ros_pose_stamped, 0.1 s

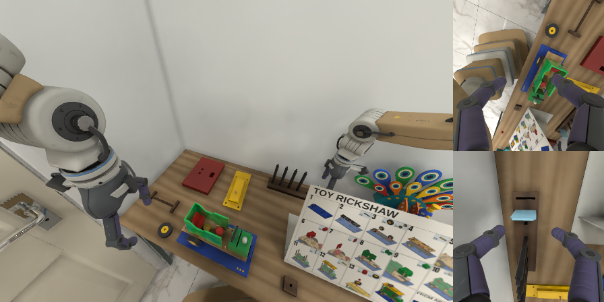R 436 -470 887, 6 -4 -100, -84 53 -7, 67, tips 0 -42 146, 0 42 146. L 270 150 1096, 1 -1 -100, 100 -8 1, 65, tips 0 42 146, 0 -40 147. Base. Head -7 41. Camera 103 -13 1410, 75 -9 -66, -12 -99 0
right_pose: {position: {x: 0.4355, y: -0.4696, z: 0.8866}, orientation: {x: -0.481, y: 0.876, z: -0.033, w: 0.018}}
right_gripper: {position: 0.0670}
right_thumb: {thumb_x: 0.0000, thumb_y: -0.0419, thumb_z: 0.1464}
right_index: {index_x: 0.0000, index_y: 0.0417, index_z: 0.1465}
left_pose: {position: {x: 0.2697, y: 0.1504, z: 1.0958}, orientation: {x: 0.736, y: 0.677, z: 0.000, w: 0.005}}
left_gripper: {position: 0.0654}
left_thumb: {thumb_x: 0.0000, thumb_y: 0.0416, thumb_z: 0.1462}
left_index: {index_x: 0.0000, index_y: -0.0404, index_z: 0.1468}
base: {forward: 0.0000, left: 0.0000, turn_left: 0.000}
head: {pan: -0.125, tilt: 0.715}

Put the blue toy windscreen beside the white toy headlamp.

right_pose: {position: {x: 0.4378, y: -0.4746, z: 0.8672}, orientation: {x: -0.481, y: 0.876, z: -0.036, w: 0.022}}
right_gripper: {position: 0.0672}
right_thumb: {thumb_x: 0.0000, thumb_y: -0.0417, thumb_z: 0.1464}
right_index: {index_x: 0.0000, index_y: 0.0412, index_z: 0.1465}
left_pose: {position: {x: 0.2697, y: 0.1504, z: 1.0960}, orientation: {x: 0.736, y: 0.677, z: -0.001, w: 0.005}}
left_gripper: {position: 0.0658}
left_thumb: {thumb_x: 0.0000, thumb_y: 0.0417, thumb_z: 0.1462}
left_index: {index_x: 0.0000, index_y: -0.0407, index_z: 0.1468}
base: {forward: 0.0001, left: -0.0001, turn_left: 0.000}
head: {pan: -0.127, tilt: 0.716}
